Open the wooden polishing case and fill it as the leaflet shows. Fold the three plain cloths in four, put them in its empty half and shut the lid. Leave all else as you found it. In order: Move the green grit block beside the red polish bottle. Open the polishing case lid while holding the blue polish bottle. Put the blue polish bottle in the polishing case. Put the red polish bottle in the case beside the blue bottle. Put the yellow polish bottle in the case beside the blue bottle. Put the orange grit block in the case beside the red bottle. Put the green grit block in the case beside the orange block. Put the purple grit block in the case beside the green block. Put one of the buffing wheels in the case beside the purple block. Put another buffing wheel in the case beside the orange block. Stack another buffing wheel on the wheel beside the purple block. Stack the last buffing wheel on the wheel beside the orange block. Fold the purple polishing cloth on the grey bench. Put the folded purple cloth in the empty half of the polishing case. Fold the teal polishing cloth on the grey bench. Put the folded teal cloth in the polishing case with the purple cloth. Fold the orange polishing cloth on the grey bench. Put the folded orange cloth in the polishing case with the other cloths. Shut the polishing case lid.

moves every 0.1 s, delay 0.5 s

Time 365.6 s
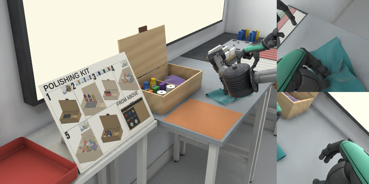C524 R638635628488599507415486550045t514517624i524577625m506577625r490541566l479539559e718526604 L607654589500600500422500437000t515465625i523449625m506450625r490460564l479460558e584599493

Lr500499497l500499498
Ll500499498
Lr500499498l500499498
L500501500r500499498l500499498
L500499500
L500496500r500499499
L501494500t502480493r500498499
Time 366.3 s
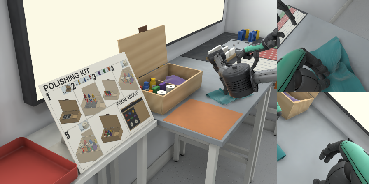C524 R638635628488599507415486550045t514517624i524577625m506577625r490541566l479539559e718526603 L607654589500600500422500437000t514465625i523449625m506450625r490459558l478459553e584599493

L501491500
L500491499
L499491499
L500492500
L500491500
L501492500
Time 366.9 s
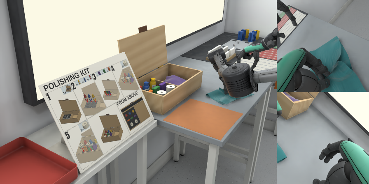C524 R638636628488599507415486550045t514517624i524577625m506577625r490541566l479539559e718526603 L608652589500600500422500437000t515464625i524449625m506450625r490457556l478458551e584598493

L500493500
L500495500
hold
hold
hold
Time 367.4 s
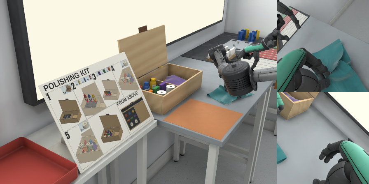C524 R638636628488599507415486550045t514517624i524577625m506577625r490541566l479539559e718526603 L607648589500600500422500437000t515464625i524449625m506450625r490457556l478458551e583596493

L500496500
L500492500
L500488500
L500486499
L501483499
L501482500
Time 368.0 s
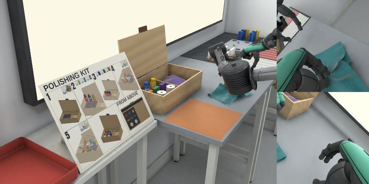C524 R638636628488599507415486550045t514517624i524577625m506577625r490541566l479539559e718526603 L608646589500600500422500437000t515464625i524449625m506450625r490457556l478458551e583596493

L500483500
L500483500
L501483500
L501482500
L501483500e497489501
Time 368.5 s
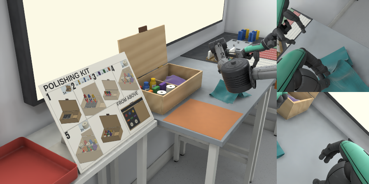C524 R638636628488599507415486550045t514517624i524577625m506577625r490541566l479539559e718526603 L608640589499600500422500437000t515464625i524449625m506450625r490457556l478458551e581593493

L500483500
L500484500
L500484499
L500486499
L500489500
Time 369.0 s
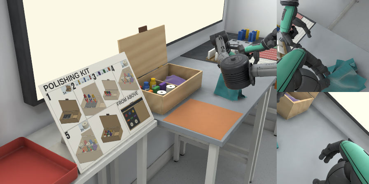C524 R638636628488599507415486550045t514517624i524577625m506577625r490541566l479539559e718526603 L608630589499600500422500437000t515464625i524449625m506450625r490457556l478458551e580589493

hold
hold
hold
hold
hold
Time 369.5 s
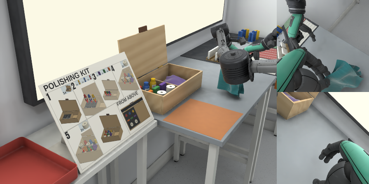C524 R638636628488599507415486550045t514517624i524577625m506577625r490541566l479539559e718526604 L608623589499600500422500437000t515464625i524449625m506450625r490457556l478458551e580586494

hold
hold
hold
L500499499
hold
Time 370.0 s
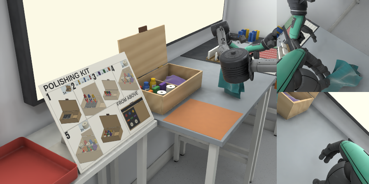C524 R638636628488599507415486550045t514517624i524577625m506577625r490541566l479539559e718526604 L608623589499600500422500437000t515464625i524449625m506450625r490457556l478458551e580586494

hold
hold
hold
hold
hold
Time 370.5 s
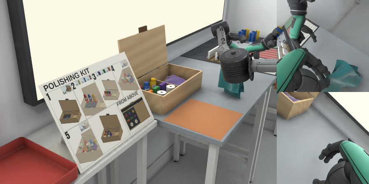C524 R638636628488599507415486550045t514517624i524577625m506577625r490541566l479539559e718526604 L608623589499600500422500437000t515464625i524449625m506450625r490457556l478458551e580586494

hold
L499497500500498500500
L497494501500496500500
L494488501500492500500
L492484501500489500500
L490479501501485500500
L489477501501483500500
L488476502501482499500
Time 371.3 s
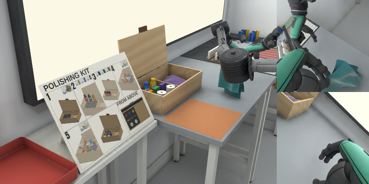C524 R638636628488599507415486550045t514517624i524577625m506577625r490541566l479539559e718526604 L607622589499600500424500435000t515464625i524449625m506450625r490457556l478458551e579585493

L486478502501481499500
L485481502502481499500
L484483501503481500500e493489488
L483485501504481500500e493489488
L483486501504481499500
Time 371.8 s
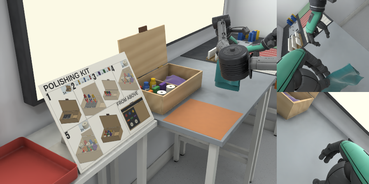C524 R638636628488599507415486550045t514517624i524577625m506577625r490541566l479539559e718526604 L601611590500600501445501416000t515464625i524449625m506450625r490457556l478458551e576581490

L483487501504482499500
L483486501504481499500
L483486501504481500500
L483486501504481500500
L483488501505482500500
